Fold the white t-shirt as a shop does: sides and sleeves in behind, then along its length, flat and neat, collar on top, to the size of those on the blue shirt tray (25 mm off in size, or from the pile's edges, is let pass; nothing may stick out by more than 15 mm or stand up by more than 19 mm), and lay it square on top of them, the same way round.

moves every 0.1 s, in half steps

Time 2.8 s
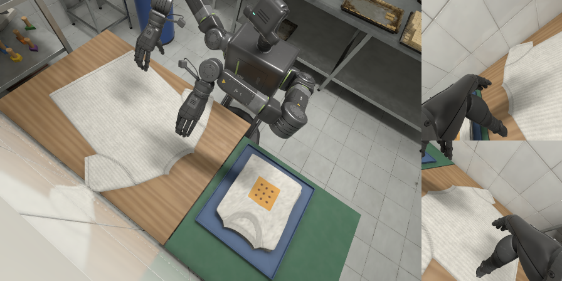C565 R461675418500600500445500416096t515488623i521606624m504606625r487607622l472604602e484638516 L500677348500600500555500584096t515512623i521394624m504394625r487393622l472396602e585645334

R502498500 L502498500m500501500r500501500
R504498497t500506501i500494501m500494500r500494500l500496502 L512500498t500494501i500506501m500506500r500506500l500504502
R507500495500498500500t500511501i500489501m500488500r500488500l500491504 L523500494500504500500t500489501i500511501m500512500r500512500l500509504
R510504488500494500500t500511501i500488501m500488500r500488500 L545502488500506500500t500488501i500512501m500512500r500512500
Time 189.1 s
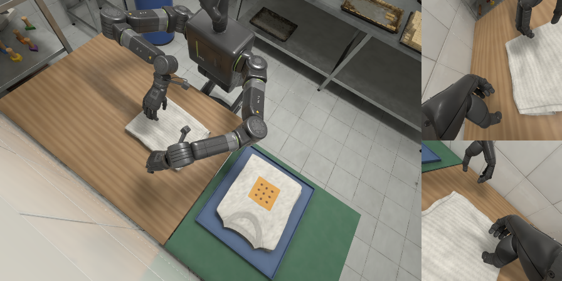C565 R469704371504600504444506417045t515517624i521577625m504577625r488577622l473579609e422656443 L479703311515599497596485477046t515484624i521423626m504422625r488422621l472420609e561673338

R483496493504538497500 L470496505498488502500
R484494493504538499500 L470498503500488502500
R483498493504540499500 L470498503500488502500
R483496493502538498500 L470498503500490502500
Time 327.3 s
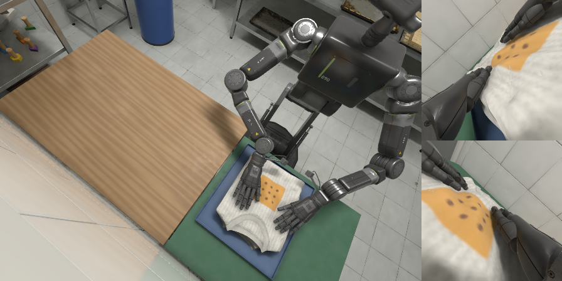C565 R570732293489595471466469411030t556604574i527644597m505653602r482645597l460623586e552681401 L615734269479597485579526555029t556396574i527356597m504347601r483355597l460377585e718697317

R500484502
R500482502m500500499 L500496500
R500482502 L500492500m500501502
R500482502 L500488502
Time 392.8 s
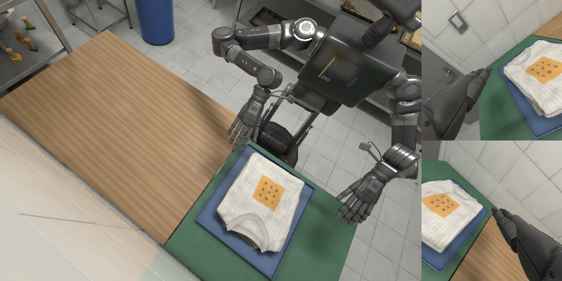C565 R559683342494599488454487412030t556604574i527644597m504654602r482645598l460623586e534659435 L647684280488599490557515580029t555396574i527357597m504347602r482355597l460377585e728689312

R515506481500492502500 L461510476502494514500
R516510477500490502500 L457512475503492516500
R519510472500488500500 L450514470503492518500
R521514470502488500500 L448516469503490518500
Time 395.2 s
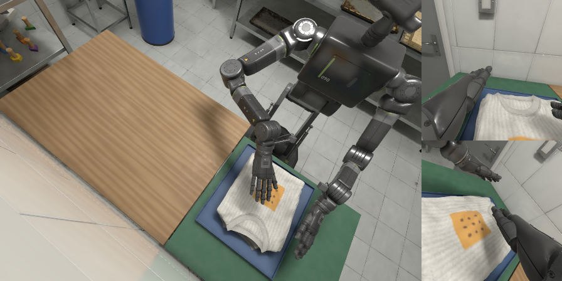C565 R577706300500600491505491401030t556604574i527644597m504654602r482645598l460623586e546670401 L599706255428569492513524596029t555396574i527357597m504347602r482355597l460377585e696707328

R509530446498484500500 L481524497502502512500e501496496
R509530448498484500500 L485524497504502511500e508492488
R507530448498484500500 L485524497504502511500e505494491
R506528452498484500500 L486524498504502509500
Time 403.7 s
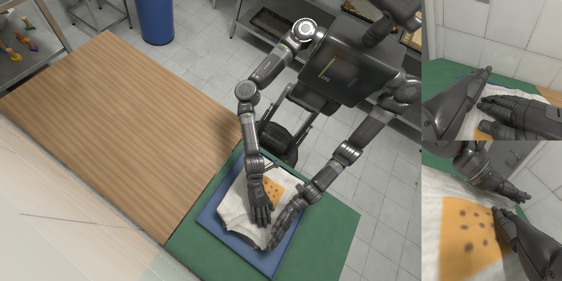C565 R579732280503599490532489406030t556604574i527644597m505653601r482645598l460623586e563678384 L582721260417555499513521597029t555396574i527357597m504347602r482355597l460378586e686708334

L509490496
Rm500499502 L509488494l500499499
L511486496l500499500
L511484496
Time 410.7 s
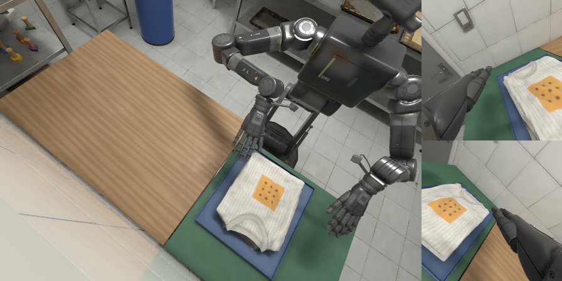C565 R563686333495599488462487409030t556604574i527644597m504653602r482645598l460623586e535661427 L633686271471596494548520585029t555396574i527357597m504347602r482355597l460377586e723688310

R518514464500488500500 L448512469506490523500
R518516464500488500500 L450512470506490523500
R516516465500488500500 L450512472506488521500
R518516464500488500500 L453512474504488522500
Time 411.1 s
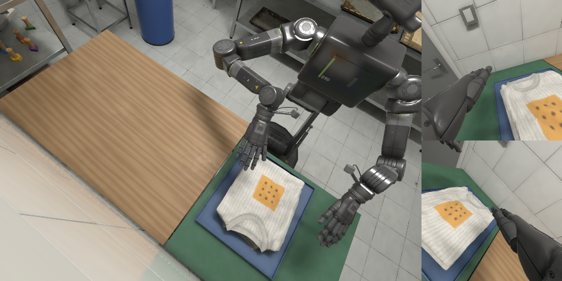C565 R567690325496599489470488405030t556604574i527644597m504653602r482645598l460623586e537663421 L621689264456590496538522590029t555396574i527357597m504347602r482355597l460377586e715692312

R516516463500488500500 L455512475506490521500
R516516463500490500500 L459514475506490523500
R516518463500490500500 L461514476506490523500
R516518463500490500500 L464516480506488523500
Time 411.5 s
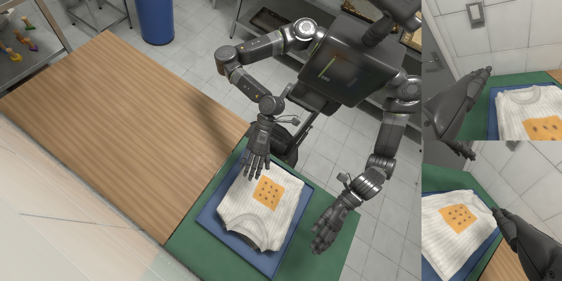C565 R570693318497599489477489403030t556604574i527644597m504653602r482645598l460623586e539665415 L611692259443582497528523593029t555396574i527357597m504347602r482355597l460377586e708696315

R514518463500488498500 L466514482506488521500
R513518461500488498500 L469514485506488521500
R511518461500488500500 L471514487506490521500
R513518461500490500500 L474516488506490523500
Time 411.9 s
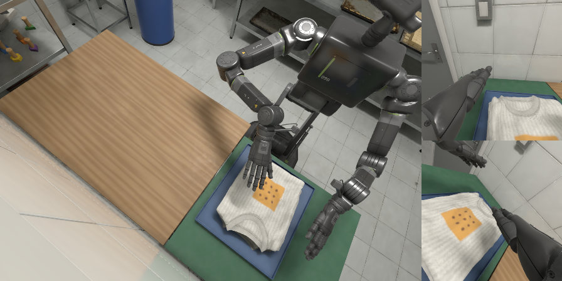C565 R572698310499599490485489402030t556604574i527644597m504653602r482645598l460623586e542667409 L605695255432574496518522596029t555396574i527357597m504347602r482355597l460377586e703699319

R513518461500488500500 L478516488506490521500
R513520461500488500500 L480516491508492521500
R513522457500488500500 L481516493507498517500e489506508
R514522453498486500500 L483516493507502515500
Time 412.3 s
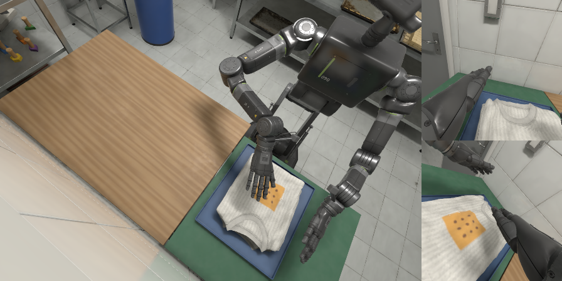C565 R574701303500599490491490401030t556604574i527644597m504653602r482645598l460623586e545668402 L600698253424565495511520597029t555396574i527357597m504347602r482355597l460377586e699702322

R511524449498486500500 L483516493506504513500
R511526445498486500500 L484518493506506513500
R510528443500486500500 L484520493506506513500
R510528443500486500500e530498454 L486520492506506513500
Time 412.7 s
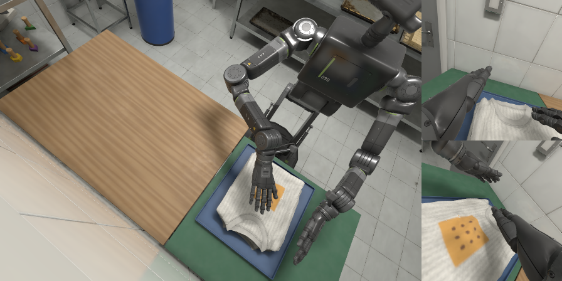C565 R577707291501599490502490401030t556604574i527644597m504653602r482645598l460623586e550670394 L596702251418557501513516598029t555396574i527357597m504347602r482355597l460377586e698702322

R509530446498484500500 L485520495509506515500
R507530448498486500500 L487518496509506515500
R505530450498486500500 L489518498506504513500
R506528454498486500500 L491518497506504513500
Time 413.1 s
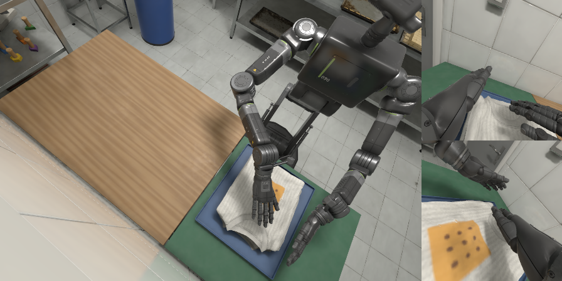C565 R578713281502599490511490401030t556604574i527644597m504653602r482645598l460623586e557670385 L593705250414550507515512598029t555396574i527357597m504347602r482355597l460377586e698701321

R506526462498486500500 L491518497506506513500
R505524471498486500500 L493518497506506513500
R503524481500486500500 L496516499506504511500
R501522492500488500500 L498516500506502509500
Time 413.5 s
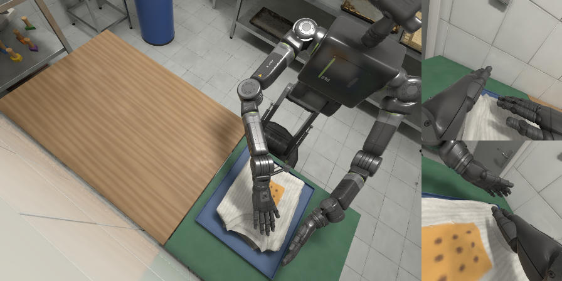C565 R579719273503599490522490403030t556604574i527644597m504653602r482645598l460623586e564670379 L591710250410541513518509598029t555396574i527357597m504347602r482355597l460377586e698700320

R500520498 L500512502503502506500
R500520502 L501512504
R500520502 L499510504
R501518504 L499510504
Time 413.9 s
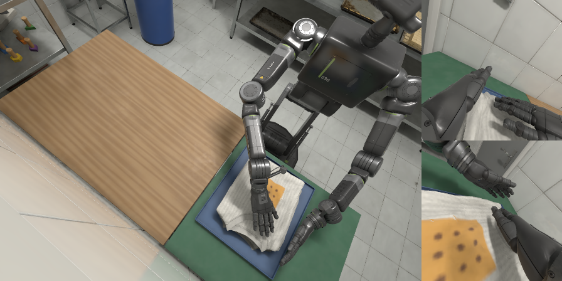C565 R579723273503599490525490404030t556604574i527644597m504653602r482645598l460623586e566672378 L591712250409538514519508598029t555396574i527357597m504347602r482355597l460377586e698699319

R500516502 L497510505
R500516502 L498510502
R502516502 L498510502
R503516504 L500508502
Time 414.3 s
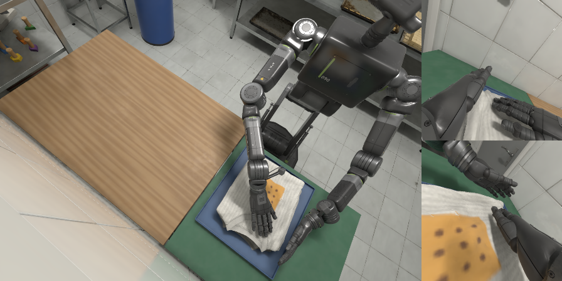C565 R579727273503599490525490404030t556604574i527644597m504653602r482645598l460623586e568674378 L591715250409539514519508598029t555396574i527357597m504347602r482355597l460377586e698699319

R501514504 L501506504
R498512502 L501506504
R500508502 L499506504
R500506502 L498504502
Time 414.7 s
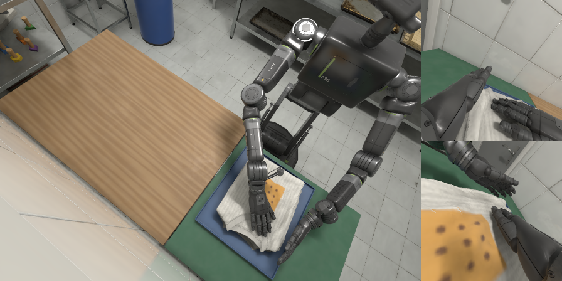C565 R579730273503599490525490404030t556604574i527644597m504654602r482645598l460623586e569675378 L591717250409539514519508598029t555396574i527357597m504347602r482355597l460377586e698700320

R500504502 L500502502
R500504502 L500500502
hold
R501502504 L500500502
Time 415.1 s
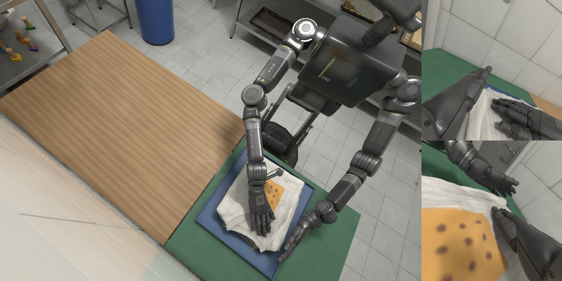C565 R579732273503599490525489404030t556604574i527644597m504654601r482645598l460623586e569675378 L591718250409539514519508598029t555396574i527357597m504347602r482355597l460377586e697700320

hold
Rm500499501
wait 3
Rm500498501 L501496504
R501500504 L501496506
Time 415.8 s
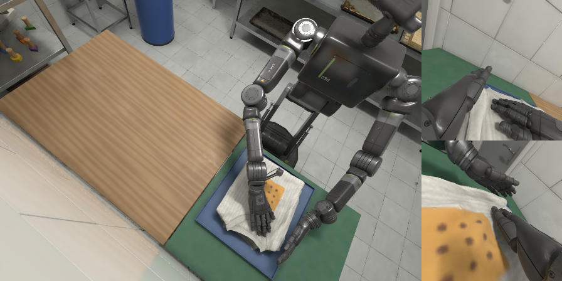C565 R579732273503599490525489404030t556604574i527644597m504654601r482645598l460623586e569676378 L591718250409539514519508598029t555396574i527357597m504347602r482355597l460377586e697700320

hold
Rm500499502
Rm500498503
Rm500499502
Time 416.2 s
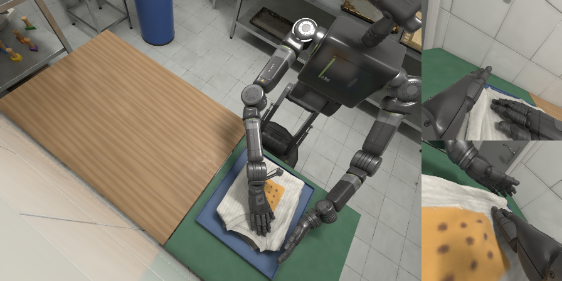C565 R579732273503599490525489404030t556604574i527644597m504653602r482645598l460623586e569676378 L591718250409539514519508598029t555396574i527357597m504347602r482355597l460377586e698700320

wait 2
L498496502
R501498504 L497496505
L495496505
L495496507
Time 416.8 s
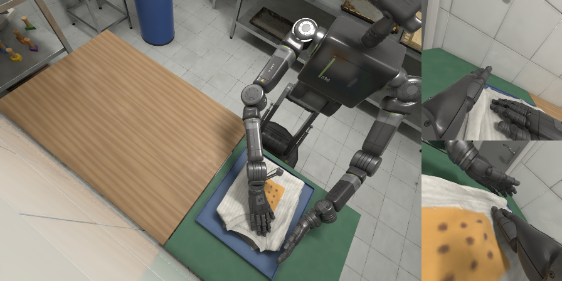C565 R579732273503599490525489404030t556604574i527644597m504653602r482645598l460623586e569676378 L590718250409539514519508598029t555396574i527357597m504347602r482355597l460377586e697700320

L493498507
L494498509
L492498510
L491496508500500502500
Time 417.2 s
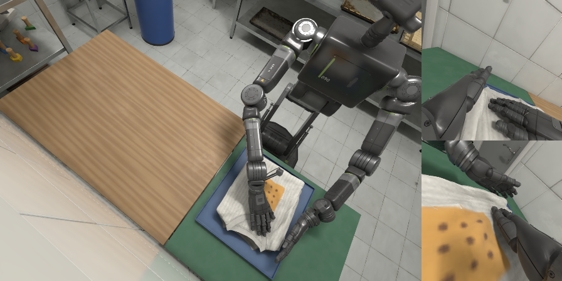C565 R579732273503599490525489404030t556604574i527644597m504653602r482645598l460623586e569676378 L589718251409539514519508598029t555396574i527357597m504347602r482355597l460377586e696700320

L491496508
L493496507
L492496510
L491498508
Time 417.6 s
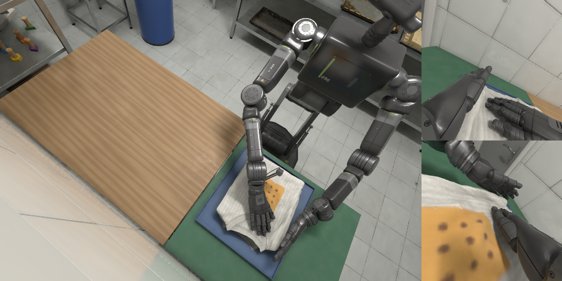C565 R579732273503599490525489404030t556604574i527644597m504653602r482645598l460623586e569676378 L587718252409538514519508598029t555396574i527357597m504347602r482355597l460377586e695701321

L491496508
L493496507
L492494510
Rm499499501 L492492510
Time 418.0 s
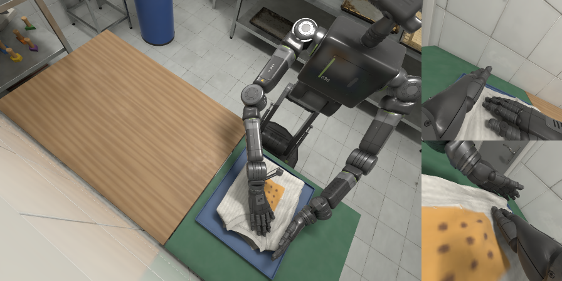C565 R579732273503599490525489404030t556604574i527644597m504653602r482645598l460623586e569676378 L586718254409538514519508598029t555396574i527357597m504347602r482355597l460377586e694701322

L491490508
L493492507
L493494507
L493494507
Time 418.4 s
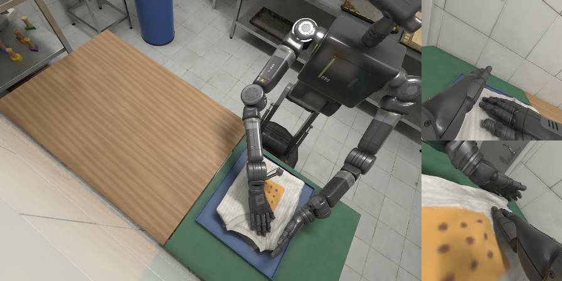C565 R579732273503599490525489404030t556604574i527644597m504653602r482645598l460623586e569676378 L584717254409538514519508598029t555396574i527357597m504347602r482355597l460377586e692701323

Rm500499502 L491494508
L492494510
Rm501499502 L492496510
Rm501499500 L492496510
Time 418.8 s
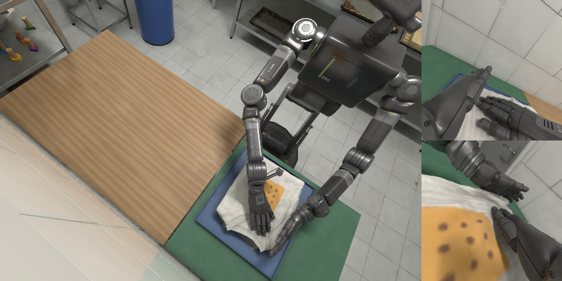C565 R579732273503599490525489404030t556604574i527644597m504653602r482645598l460623586e569676378 L582716256409538514519508598029t555396574i527357597m504347602r482355597l460377586e691702323

Rm501501499 L491496508
Rm500501498 L491496508
Rm500501498 L493498507
Rm500502497 L493498507
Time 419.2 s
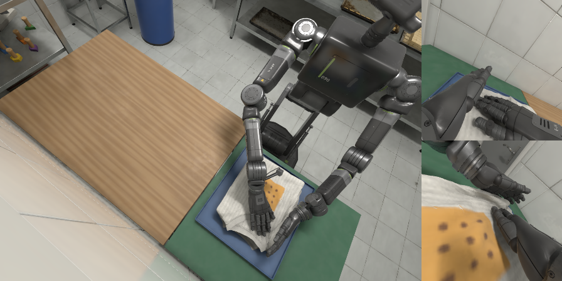C565 R579732273503599490525489404030t556604574i527644597m504653603r482645598l460623586e569676378 L581716257409538514519508598029t555396574i527357597m504347602r482355597l460377586e690702324

Rm500501498
Rm500501497 L497496505
Rm500501497 Ll500500499
Rm501502495
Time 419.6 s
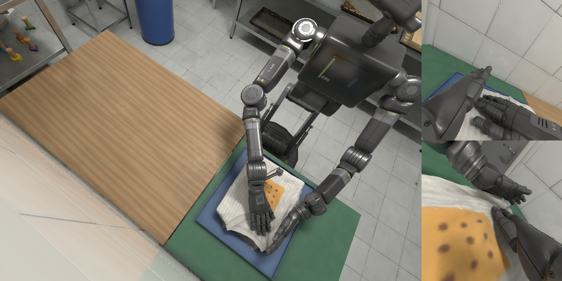C565 R579732273503599490525489404029t556604574i527644597m504652604r482645598l460623586e569676378 L580716257409538514519508598029t555396574i527357597m504347602r482355597l460377586e689702325

Rm501503494
Rm501503493
Rm500501497
R500496502m500498503 Ll500500501
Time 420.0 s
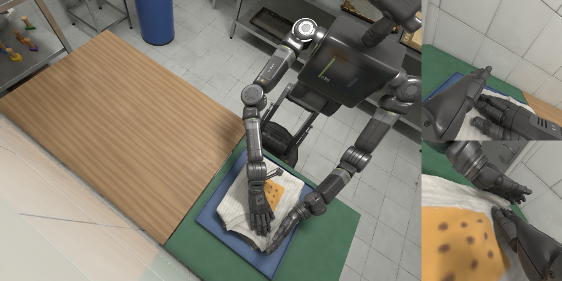C565 R579732273503599490525489404031t556604574i527644597m505656597r482645598l460623586e569676378 L580716257409538514519508598029t555396574i527357597m504347602r482355597l460377585e689702325

Ri499500500
Rm499497506
L502498502
Rm500499502
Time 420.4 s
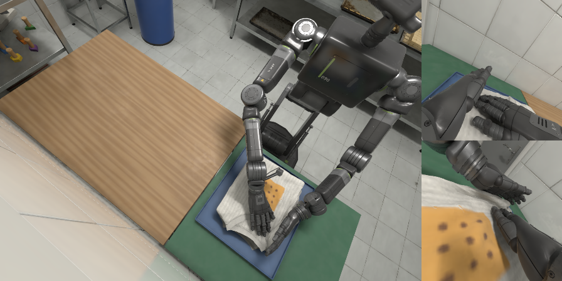C565 R579732273503599490525489404030t556604574i527644596m504654601r482645598l460623586e569676378 L580716257409538514519508598029t555396574i527357597m504347602r482355597l460377585e689702325

L502496502
L502496502
L504494499
L506494499
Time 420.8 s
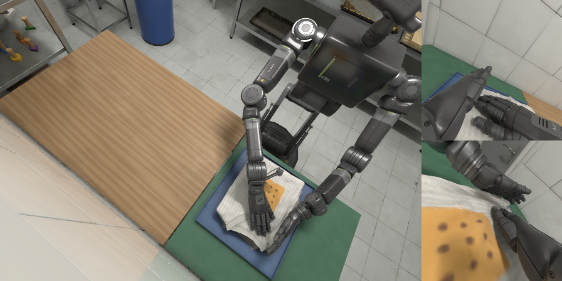C565 R579732273503599490525489404030t556604574i526644596m505654602r482645598l460623586e569676378 L580715257409538514519508598029t555396574i527357597m504347602r482355597l460377585e689702324

L506492499
Rm499499501 L506490499
L508488497e508492488
L508488497
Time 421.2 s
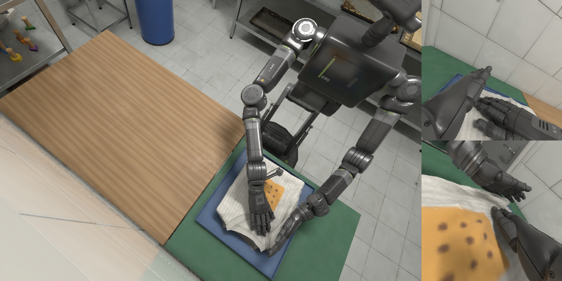C565 R579732273503599490525489404030t556604574i526644596m504653602r482645598l460623586e569676378 L581714256409538514518508598029t555396574i527357597m504347602r482355597l460377586e690702324

L509486496
R500496502 L510486498
R501492504 L511484496
R501486504 L511482496
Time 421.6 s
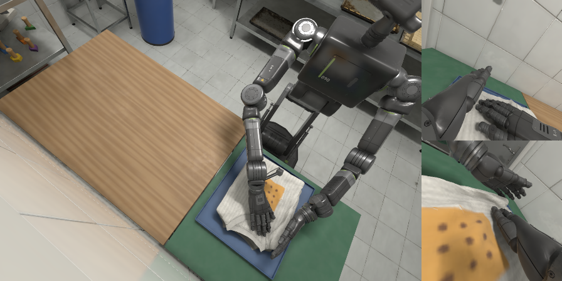C565 R579731273503599490525489404030t556604574i526644596m504653602r482645598l460623586e569676378 L584712255409538514518508598029t555396574i527357597m504347602r482355597l460377586e692701323

R500482502 L511478494
R500476502 L513474494
R500470502 L513474494
R500468502m501501499 L515472493500500498500
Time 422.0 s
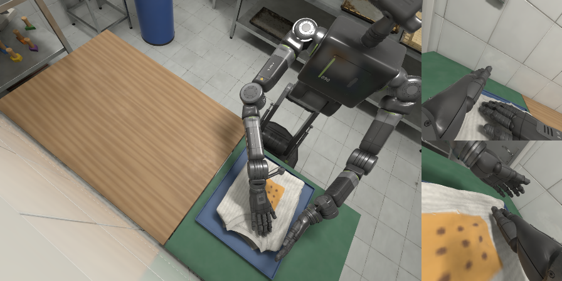C565 R579727273503599490524490404029t556604574i526644596m504653603r482645598l460623586e567674378 L586708253409538514518508598029t555396574i527357597m504347602r482355597l460377586e694701321

R502468502498502500500 L515472493499502496500
R499470506498506500500e483484505 L515468493496504491500
R496470511500512500500e477484510 L515466495491504483500
R491466518500516500500 L516462499488506478500
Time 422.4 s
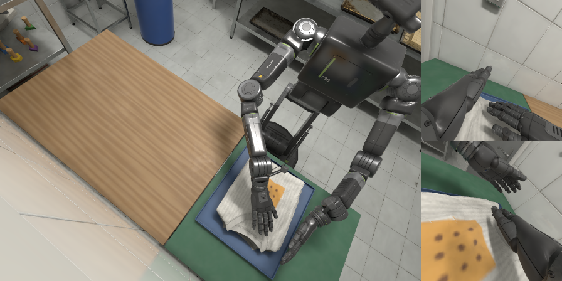C565 R578721274503599489519489402030t556604574i526644596m505654602r482645598l460623586e564671380 L589702252412546514521510597029t555396574i527357597m504347602r482355597l460377586e696698319

R492464524500516500500 L517462503488506478500
R487462529498516500500 L521458504488506478500
R485462531500516500500 L523462506490506477500
R484462533500516500500 L523462506490506477500
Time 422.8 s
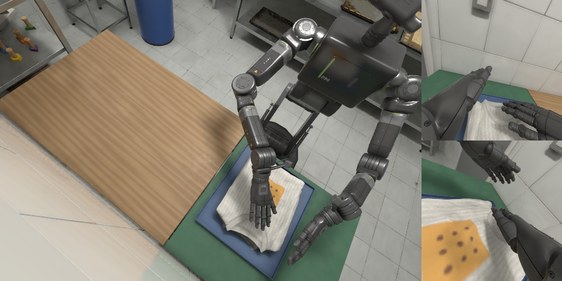C565 R576715279501599489508489401030t556604574i526644596m505654602r482645598l460623586e558670385 L594696252421559514527513595029t555396574i527357597m504347602r482355597l460377586e699694314

R484462535500516500500 L524468508488508478500
R484464537500516500500 L526472508488508478500
R484466537500514500500 L528476509490506479500
R486468537500514500500 L530478509490506479500
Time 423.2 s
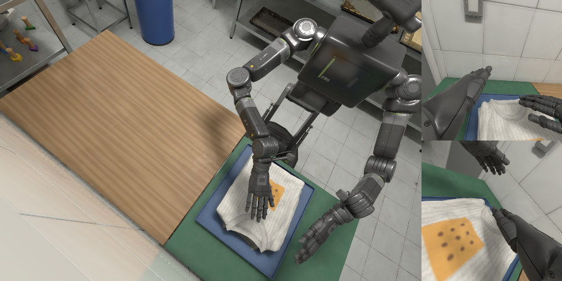C565 R572708286500599488498488401030t556604574i526644596m505654602r482645598l460623586e552668391 L599691253431571512533516593029t555396574i527357597m504347602r482355597l460377586e702690310

R487470539500514500500 L531480513490506479500
R487470541500514500500 L533482514491506481500
R487470543500514500500 L535482516491506481500
R486468545500514500500 L540482517491506481500
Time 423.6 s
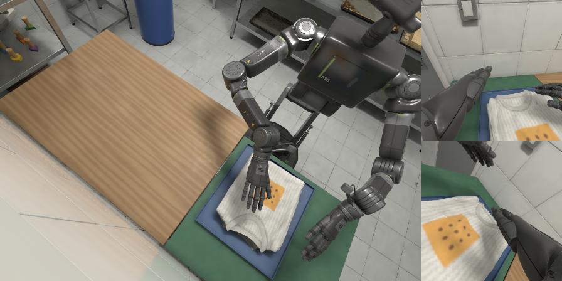C565 R570702294499599488488488401030t556604574i526644596m505654602r482645598l460623586e548667397 L606688256441581510539517591029t555396574i527357597m504347602r482355597l460377586e707687308

R486470547500514502500 L540482521491506481500
R487470551500514502500 L543484525490506479500
R487472553500512500500 L543484527490506479500
R487472555500512500500e477486541 L546484528490506479500
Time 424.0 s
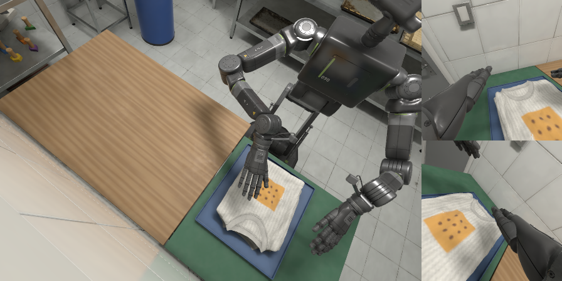C565 R567697303497599488479487403030t556604574i526644596m505654602r482645598l460623586e543666404 L615686260453588506544518588029t555396574i527357597m504347602r482355597l460377586e713684306

R486472557500514500500e479484540 L548486530491506481500
R486470559500514500500 L550486532491506481500
R486470561500514500500 L553488533491506481500
R487474563500514500500 L555488535490506479500
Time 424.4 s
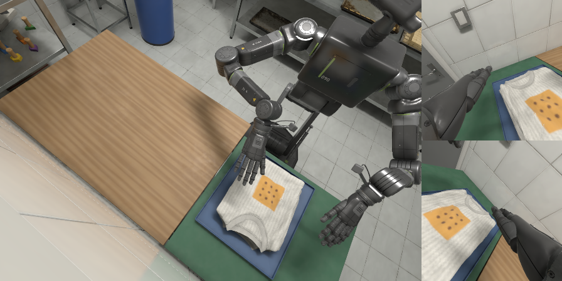C565 R564692315496599487470487405030t556604574i526644596m505654602r482645598l460623586e539663413 L625684266465594501550518585029t555396574i527357597m504347602r482355597l460377586e720681306

R487474565500514500500 L555490537490506479500
R486474568500514500500 L558490539490506479500
R486474568500514500500 L560492540491504481500
R488476567500514500500 L558492541491504481500
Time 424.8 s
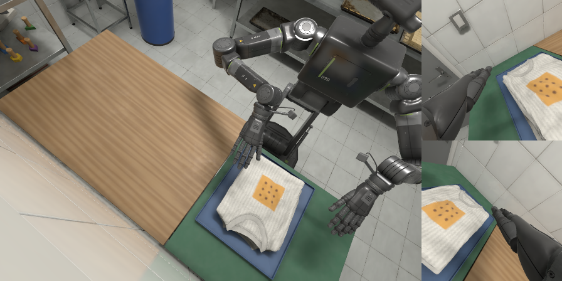C565 R561687327494599487461486409030t556604574i526644596m505654602r482645598l460623586e536661423 L637683273477597496554517582029t555396574i527357597m504347602r482355597l460377586e729678306

R489478563500512500500 L555492537493504483500e543476503
R490482557502510500500 L549494534493506485500
R491484550502508500500 L544496531494504487500
R492486544500508500500 L537498528496504489500
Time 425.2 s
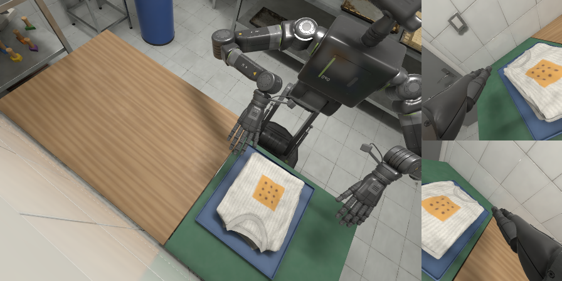C565 R559684338494599488455486412030t556604574i526644596m505654602r482645598l460623586e535659432 L646682279487599491558515580029t555396574i527357597m504347602r482355597l460377586e737674307

R494488538500506500500 L534496522496502491500
R495490529500506500500 L527496517497502492500
R496492523 L521498515497502494500
R497494515 L512498510499502496500
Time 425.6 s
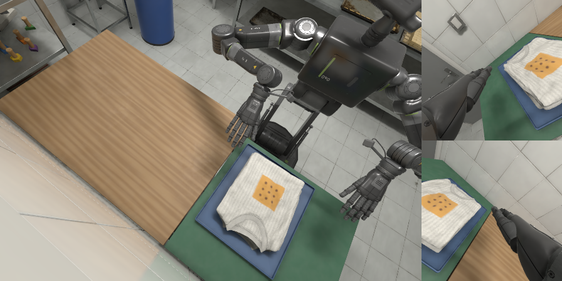C565 R558682343493599488452486413030t556604574i526644596m505654602r482645598l460623586e534657437 L651682282491599489560514579029t555396574i527357597m504347602r482355597l460377586e741672308

R499496508
hold
hold
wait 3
R500498500 L502500500
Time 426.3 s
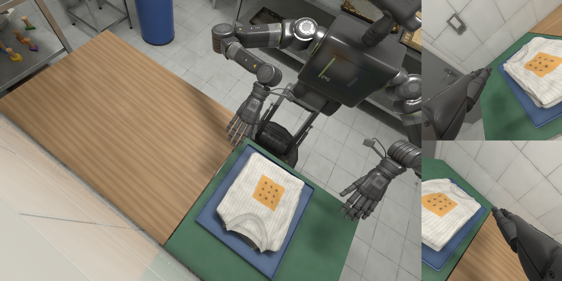C565 R558682344493599488452486413030t556604574i526644596m505654602r482645598l460623586e534657438 L652682282492599490560513579029t555396574i527357597m504347602r482355597l460377586e742672308

R502498498
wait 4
R500498502
hold
hold
